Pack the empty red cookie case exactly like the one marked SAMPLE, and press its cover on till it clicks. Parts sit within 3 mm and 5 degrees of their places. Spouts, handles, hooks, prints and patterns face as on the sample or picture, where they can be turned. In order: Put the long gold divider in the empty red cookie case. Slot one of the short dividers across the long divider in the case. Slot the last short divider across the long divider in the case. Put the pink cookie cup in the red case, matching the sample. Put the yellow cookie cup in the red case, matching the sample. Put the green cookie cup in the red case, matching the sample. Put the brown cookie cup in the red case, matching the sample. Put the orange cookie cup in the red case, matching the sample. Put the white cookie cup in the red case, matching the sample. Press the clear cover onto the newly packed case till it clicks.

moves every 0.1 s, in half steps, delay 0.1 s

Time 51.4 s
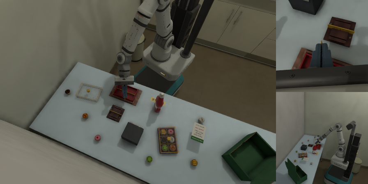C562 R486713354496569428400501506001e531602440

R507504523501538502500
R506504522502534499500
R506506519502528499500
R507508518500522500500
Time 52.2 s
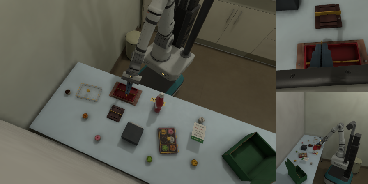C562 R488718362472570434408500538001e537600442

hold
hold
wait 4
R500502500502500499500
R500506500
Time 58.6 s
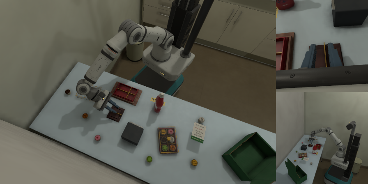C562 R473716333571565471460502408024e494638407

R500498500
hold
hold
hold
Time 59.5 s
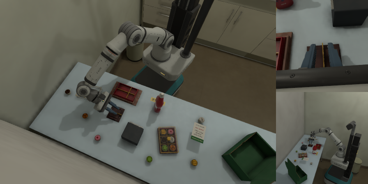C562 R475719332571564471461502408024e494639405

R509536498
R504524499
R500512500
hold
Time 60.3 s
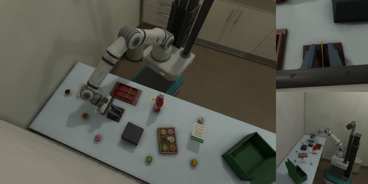C562 R477726332571564471461502408024e493641404

hold
hold
hold
hold
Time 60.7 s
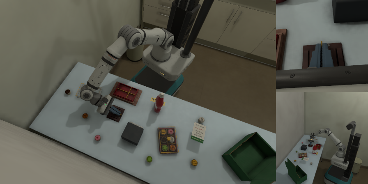C562 R477726332571564471461502408001e493641404

hold
R500486500
R501472502500502500500
R501458507501510502500
R502454511501520502500
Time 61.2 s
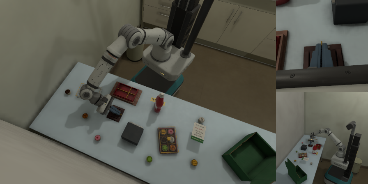C562 R477722332571564470460502408001e495637406

R500460516501530502500
R502474517500536500500
R503484521500538500500
R501488523501538502500
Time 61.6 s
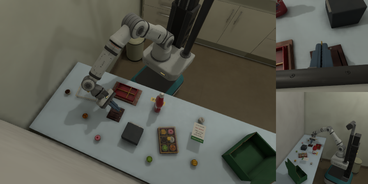C562 R477715335562565456440502420001e500626415

R501490526503538500500
R501492526503538500500
R501494526501538502500
R499496527501538502500
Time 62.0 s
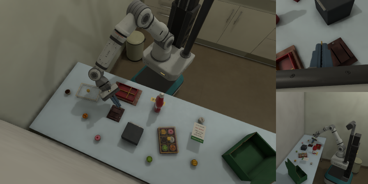C562 R478713340547566441420503440001e507617423

R499498527501538502500
R501498528503538500500
R501500528503538500500
R501500528501538502500
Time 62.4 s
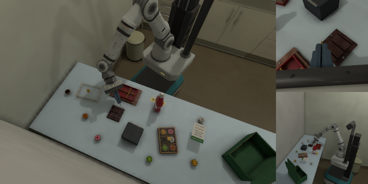C562 R478713346528567431407503464001e515610430

R501500528501538502500
R501500528501536502500
R499502530503536500500
R499502530503538500500
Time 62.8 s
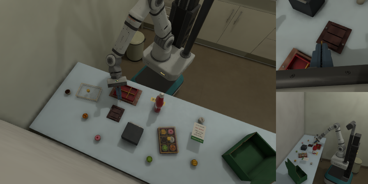C562 R478713352508568427400502491001e523605436

R501500531501538502500
R501502531501538502500
R501504531501538502500
R501506531501536502500
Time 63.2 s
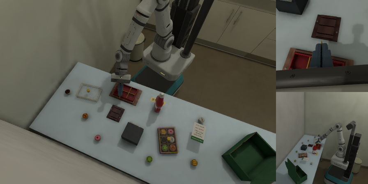C562 R478714359487569428402502519001e531602441

R502510533500530500500
R502514530502524499500
R500520521502514499500
R499522511501506502500
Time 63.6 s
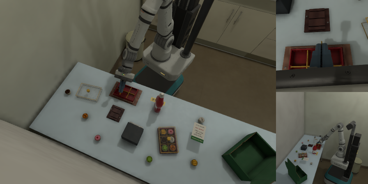C562 R478716365473569433408501539001e534601443

R498516504
R500504500500500500500
hold
hold
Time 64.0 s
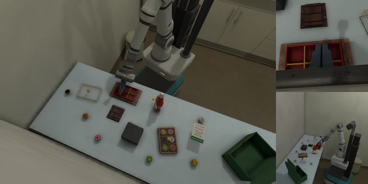C562 R478719366472569434408501540001e532601442

hold
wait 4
R502500499
R503500497
hold
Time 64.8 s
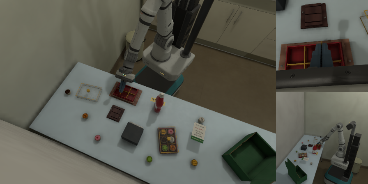C562 R478719366472569434408501540001e532601442

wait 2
R500502503
R500506503
R500508503
R500508503
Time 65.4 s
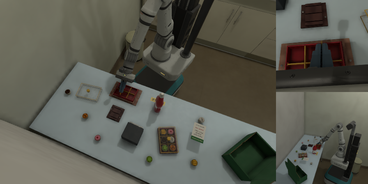C562 R478720366472569434408501540001e532601441

R500508500
R499506498
R499506498
R500506500
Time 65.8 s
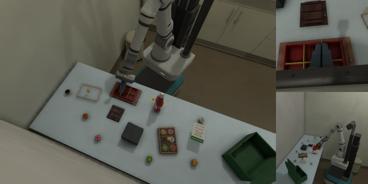C562 R478721366472569434408501540001e531602440

R500508500498500501500
R501508502494500502500
R501508502493500504500
R501508502
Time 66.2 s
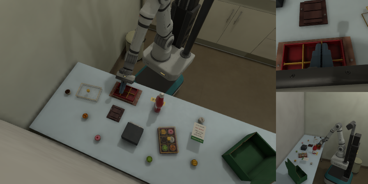C562 R478723366471567432408501540001e529603438

R498506501497500503500
R498504501496500501500
R500506500
R502506499
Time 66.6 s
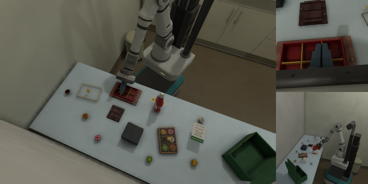C562 R478724366470565430408501540001e527604437

hold
R501502502
hold
hold
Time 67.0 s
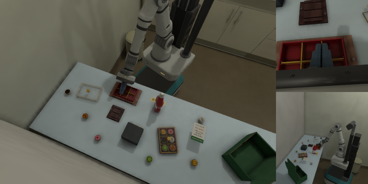C562 R478725366470565430408501539001e527604437

R500500500500500500500
R500500500500500500515
hold
hold
hold
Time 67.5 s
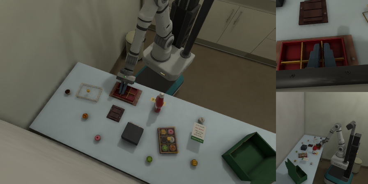C562 R478725366470565430408501539016e527604437

hold
hold
R500484500500500500531
R498468494
R487462469500498500500
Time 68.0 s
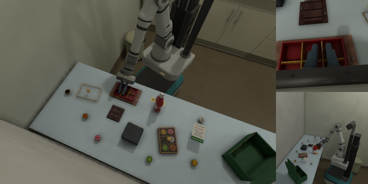C562 R478723366470565430408501539016e529603439

R473468439500494500500
R462480416498492501500
R461488409498488501500
R460492405497486500500
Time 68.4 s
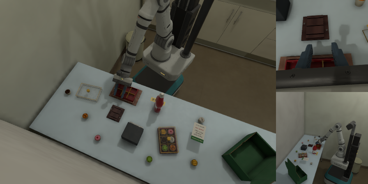C562 R472717353473564428406500535047e526605433

R459494406497488500500
R459494406498488501500
R460494405498486501500
R459494406498486501500
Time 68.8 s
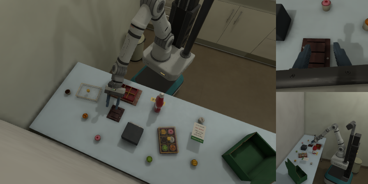C562 R464716333480564425403500526047e517612422

R460494408497488500500
R461494406497488500500
R461494406497486500500
R461494412498488501500
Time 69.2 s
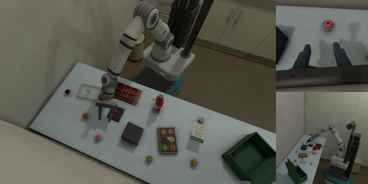C562 R455715313488563423401501517047e509622411

R466494424498492501500
R474494443
R483496462
R491496481
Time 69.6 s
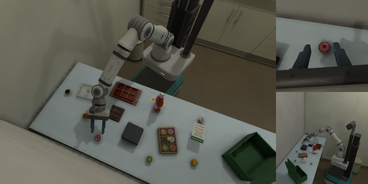C562 R448715298491563423401501512047e505630404

hold
hold
hold
R500498500500498500500
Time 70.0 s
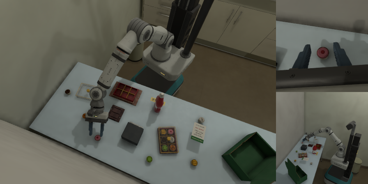C562 R448715297491562422401501512047e505631404

hold
hold
hold
R500510494500500500497
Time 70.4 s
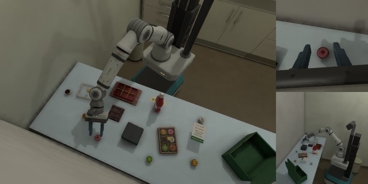C562 R448714297492563422401501511047e505631404

R499522487498500501500
R500538484
R501544489498500501497
R500538494
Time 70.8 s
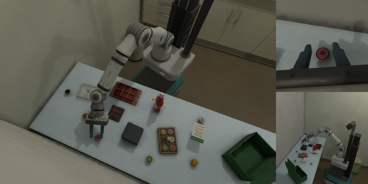C562 R447721294492562422401500511042e503635401

R502526499500500500497
R500512500
hold
hold
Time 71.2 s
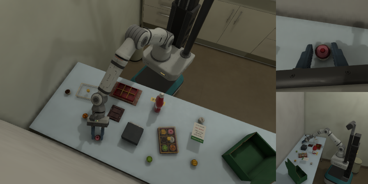C562 R447725294492562422401500511039e502637399

R501500502500500500497
hold
R500498500500500500497
hold
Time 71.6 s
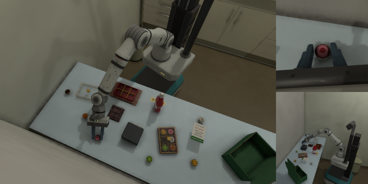C562 R448725294492562422401500511033e502637400

R500498500500500500497
hold
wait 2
R501484504
R508468512
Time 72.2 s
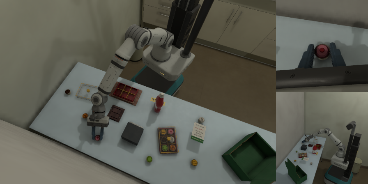C562 R448724294492562422401500511033e502636400

R526462536500498500500
R545470561500496500500
R557478581500494500500
R562486587500492500500
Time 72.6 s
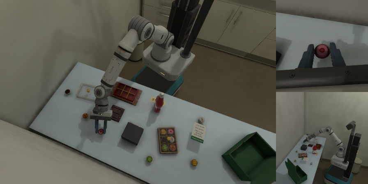C562 R456717305493562422400500508033e508625408

R563490588502490499500
R563490588502490499500
R563490588502490499500
R564492590502490499500
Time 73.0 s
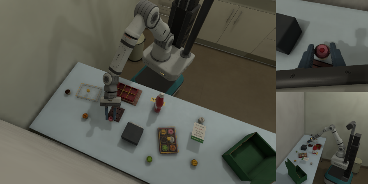C562 R469715324499562421400500502033e515614420

R564492590502490499500
R564492590500490500500
R564492590500490500500
R563492588502492499500
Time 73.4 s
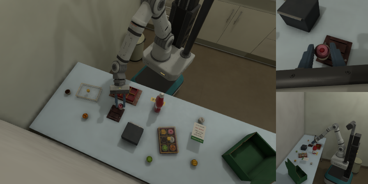C562 R483713343504562422400500495033e523606432

R559498584500492497500
R554506575
R537516552502496499500
R521520527
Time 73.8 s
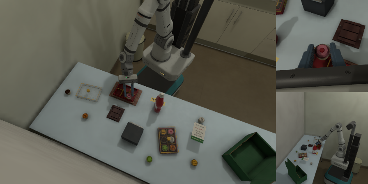C562 R494714358507562422400501492033e530602440

R506516510
hold
hold
hold
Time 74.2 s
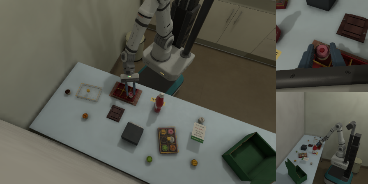C562 R495716359508562422400501491033e529602440

hold
R499508498
R499518498500498503500
R500524500
R500524500
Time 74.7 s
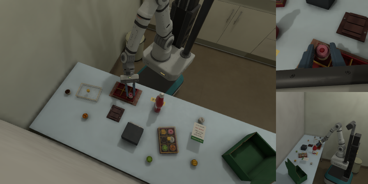C562 R494719359508562422400500490033e527603438

R500518500
R500514500
hold
hold
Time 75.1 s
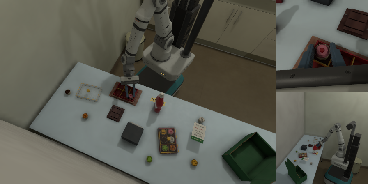C562 R494722359508562422400500490033e524605436

hold
R500500500500500500507
hold
hold
hold
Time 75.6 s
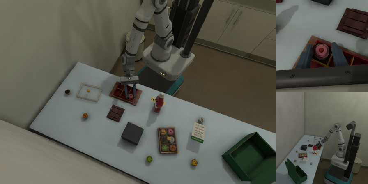C562 R494722359508562422400500490039e524605436

hold
hold
hold
R502482499500500500508
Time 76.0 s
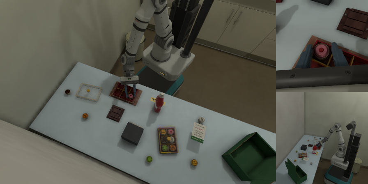C562 R494722359508562422400500490039e524605436

R505466493
R515460466
R527466434500496500500
R539474411503492500500
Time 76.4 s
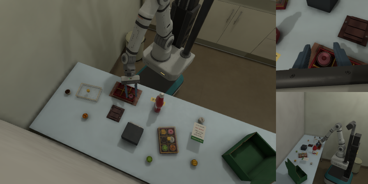C562 R497715352508562422401500489047e530603437

R541480404503490500500
R544486401501488502500
R544488401501486502500
R544488401501484502500
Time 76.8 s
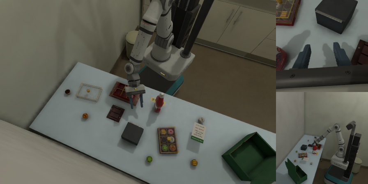C562 R506712331514564425402499481047e532605428

R542488402502484499500
R542490402502484499500
R542488402501484502500
R545490403501486502500
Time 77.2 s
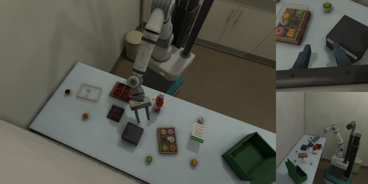C562 R515710310523566428405500469047e532610416

R549490407501486502500
R555492410503486500500
R563494414502484499500
R572500422500484500500
